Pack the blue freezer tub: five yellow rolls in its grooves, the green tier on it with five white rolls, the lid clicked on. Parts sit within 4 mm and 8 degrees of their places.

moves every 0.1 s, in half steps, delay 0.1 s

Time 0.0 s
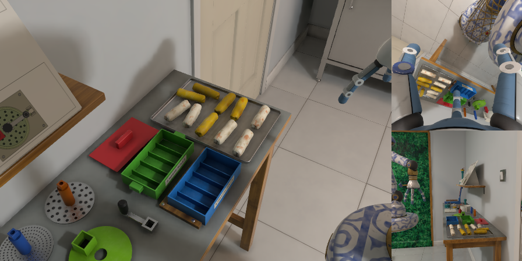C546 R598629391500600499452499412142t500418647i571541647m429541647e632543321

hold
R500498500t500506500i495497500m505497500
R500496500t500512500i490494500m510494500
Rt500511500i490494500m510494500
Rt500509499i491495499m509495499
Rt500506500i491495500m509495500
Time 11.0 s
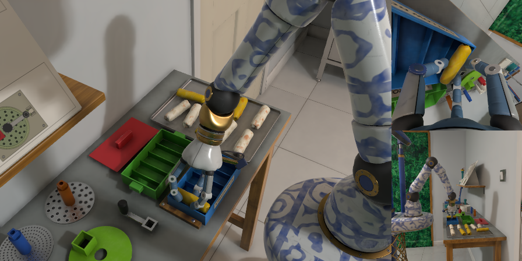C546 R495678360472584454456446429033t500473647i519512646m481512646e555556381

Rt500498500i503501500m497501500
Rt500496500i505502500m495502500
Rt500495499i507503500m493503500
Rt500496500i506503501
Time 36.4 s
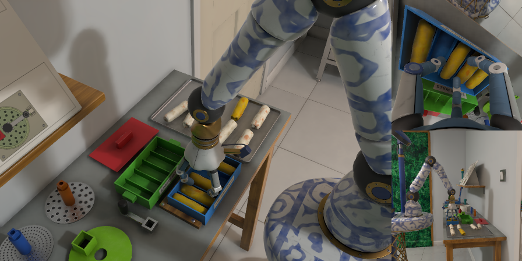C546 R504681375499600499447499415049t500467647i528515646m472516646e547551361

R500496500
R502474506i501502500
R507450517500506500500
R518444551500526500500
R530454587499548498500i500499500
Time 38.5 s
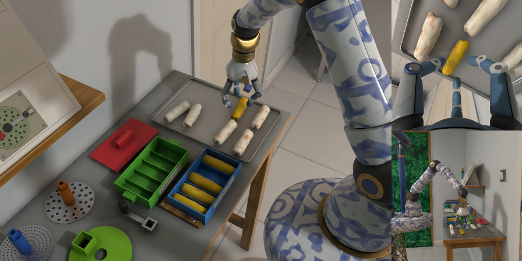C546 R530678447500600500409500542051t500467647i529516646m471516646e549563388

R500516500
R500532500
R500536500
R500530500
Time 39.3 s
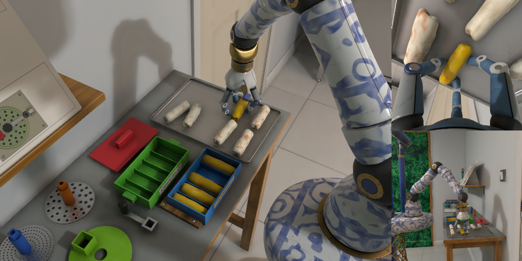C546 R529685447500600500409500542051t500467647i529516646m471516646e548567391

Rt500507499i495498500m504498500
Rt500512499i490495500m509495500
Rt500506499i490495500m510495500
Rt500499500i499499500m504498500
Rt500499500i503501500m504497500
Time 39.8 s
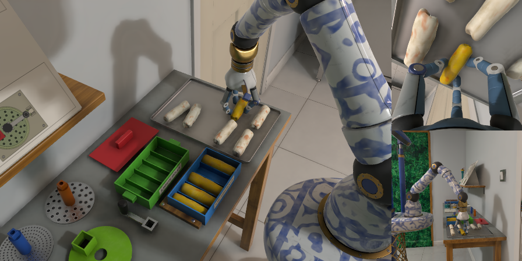C546 R529685447500600500409500542037t500473647i522514647m478514647e548567391

Rt500505499i497497499m501498499
Ri494496498m503497498
hold
Ri496497499m503497499
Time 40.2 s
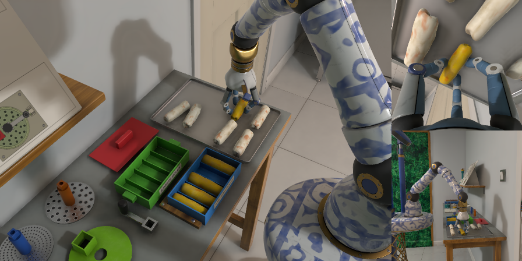C546 R529685447500600500409500542034t500473647i521513646m480513646e548567391

R500498500t500505498i499498499
R500484500
R500460500
R496442485500492500500
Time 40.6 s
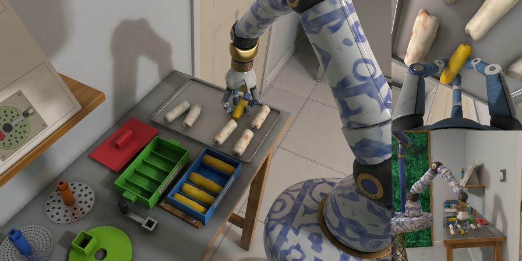C546 R529683447500600500409500542032t500474646i520513646m480512646e549565389

R486436456500478500500
R477444432500462500500
R473458418498448501500
R472472412498438499500
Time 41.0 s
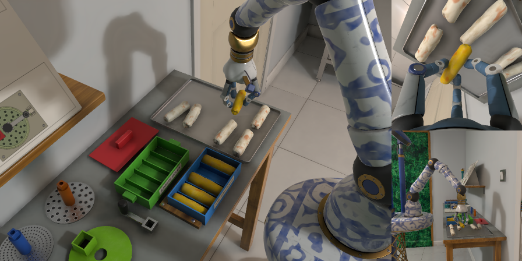C546 R527672439499600501404499528032t500475646i520513646m481512646e552558381

R468480407499436498500
R468486407500436500500
R468490407498436501500
R470496407498436499500
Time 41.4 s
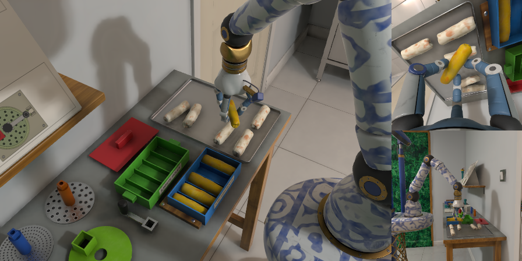C546 R520667417499600501403499476032t500475646i520512646m481512646e557549368

R470500407498438499500
R470504407498438501500
R471508411498440501500i500498500m502497499
R472516421498446501500
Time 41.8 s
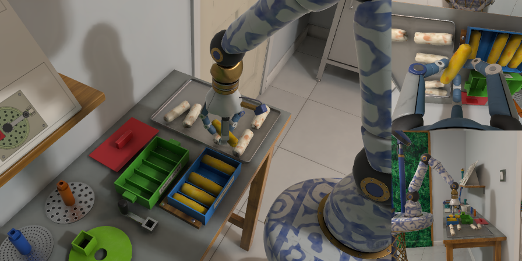C546 R514667398500600500424500435032t500475646i520512646m481512646e558547361

R476522430498454501500
R481524447498468501500
R488526464498484501500
R493520481498494501500
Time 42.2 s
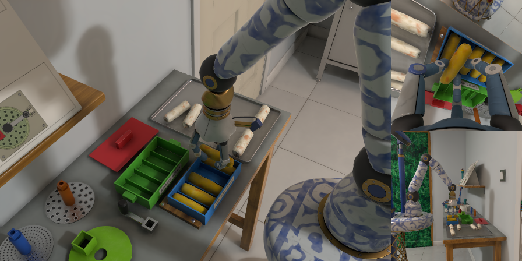C546 R509672384500600499446499416032t500475646i521512646m481512646e555548360

R498510492
R501500498500500500500
hold
Ri499499500m501496499
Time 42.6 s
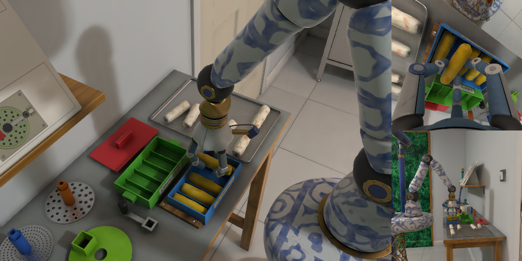C546 R509674382500600499448499415032t500475646i521512646m481512646e554548360

R501508502
R500524500
R500532500
R500528500
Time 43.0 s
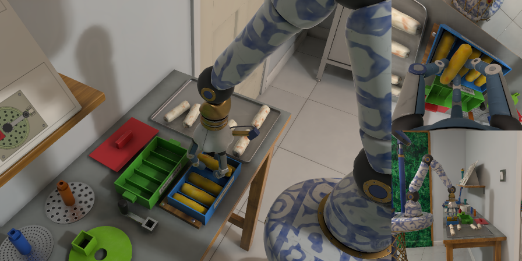C546 R509677382500600499447499415032t500475646i520513646m480511646e551550362

R500518500
R500508500
hold
hold
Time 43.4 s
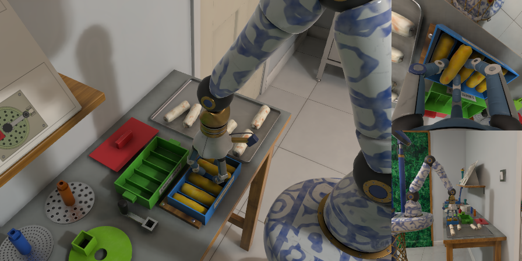C546 R509681382500600499447499415032t500475646i520513646m480511646e550551364

Rt500503500m501498499
Rt500501500i500499500m500499500
Rt500499500i501500500m499500500
Rt500499499i501501500m499501500
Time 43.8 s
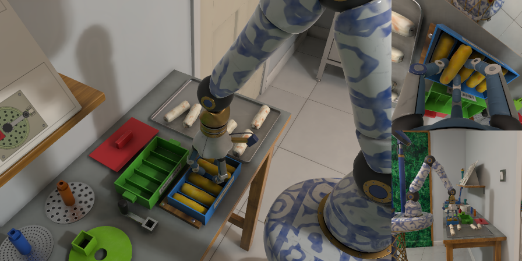C546 R509681382500600499447499415033t500474647i520513646m480512646e550551364

Rt500498499i502501500m498501500
Rt500498500i503502500m497501500
Rt500494500i506503500m494503500
Ri507503500m493504500
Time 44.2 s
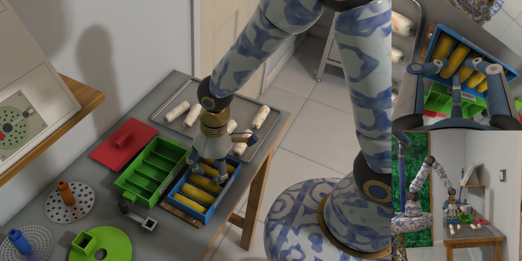C546 R509681382500600499447499415040t500471646i523515646m477513646e550551364

Rt500494500
Rt500497500
R500496500
R499476502t500497501
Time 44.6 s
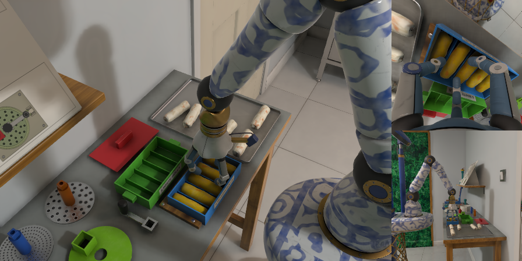C546 R508680382500600499447499415050t500467646i528517646m472516646e550550363

R493454504500506500500t500498501
R477448508500524500500t500501500
R462454513500544500500
R452466515500556500500
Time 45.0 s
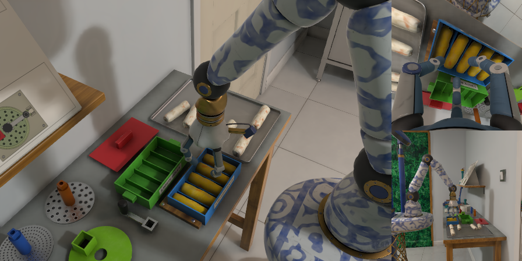C546 R504671384499600499434499425051t500466646i529517646m471516646e553548360

R450476516500562500500
R450484516500562500500
R450488516500562500500
R449490516500564500500
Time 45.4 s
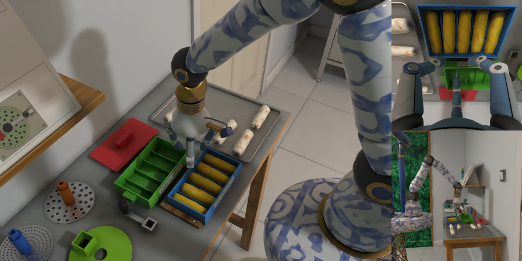C546 R493666387500600499407500462051t500467646i529517646m471516646e548550360

R449494516500562500500
R449500516500562500500
R451504518501562502500
R453508517501560502500e457524493
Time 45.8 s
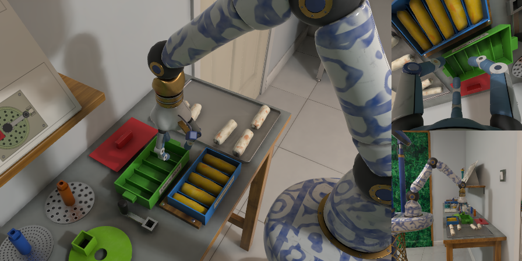C546 R484666391500600499400500502051t500467646i529517646m471516646e541554360

R454510515502556499500e455526494
R458516514502550499500e460528499
R466522512501542502500e465528501
R474526509501528502500
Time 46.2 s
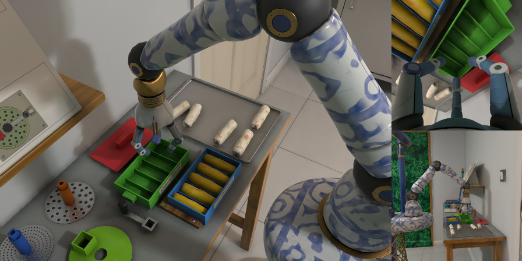C546 R474670394501600500410501544051t500467646i529517646m471516646e530561360

R481526505501514502500
R491518505501506502500
hold
R500500500500500500500
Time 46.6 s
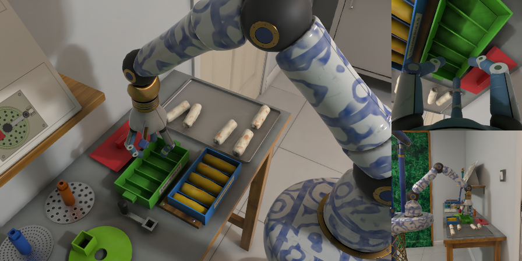C546 R471673395500600500414500550051t500467646i529517646m471516646e527564360

hold
hold
R495486491
R491476482
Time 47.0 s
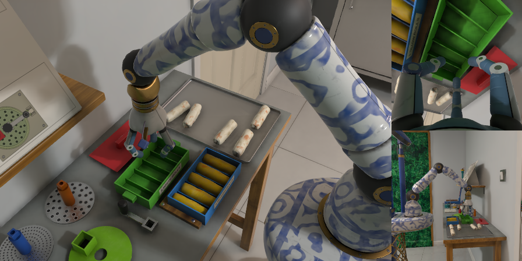C546 R470672394500600500414500550051t500467646i529517646m471516646e527564360

R486484473
R483502469
R485514477
R492516486
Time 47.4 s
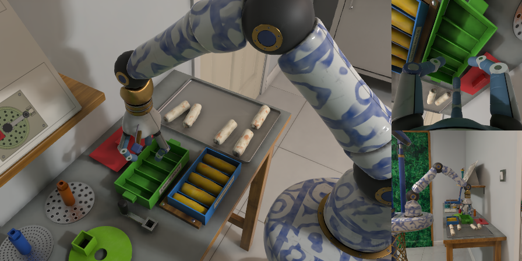C546 R468671389500600500414500550051t500467646i529517646m471516646e527563357

R496512495
R499504498
hold
hold
hold
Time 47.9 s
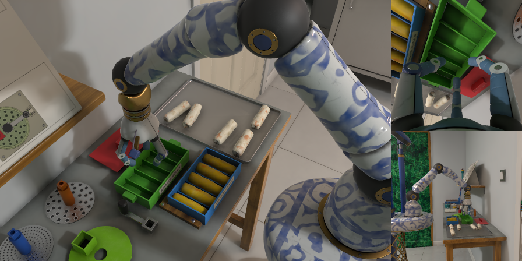C546 R467673388500600500414500550051t500467646i529517646m471516646e526564357

Rt500499500i501500500
Rt500488503i510506503m490506503
Rt500461501i533519501m467519501
Rt500440491i550529493m450529493
Rt500439478i555532480m444532480
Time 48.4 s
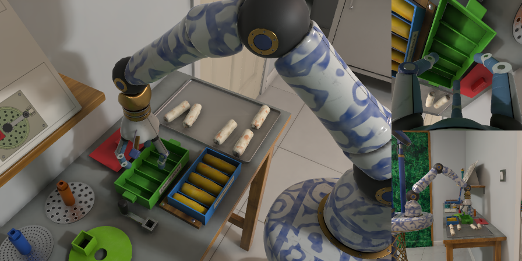C546 R467673388500600500414500550096t500442649i547527650m453527650e526564357

Ri539522479
Ri521512485m479512485
Rt500491493
Rt500492493
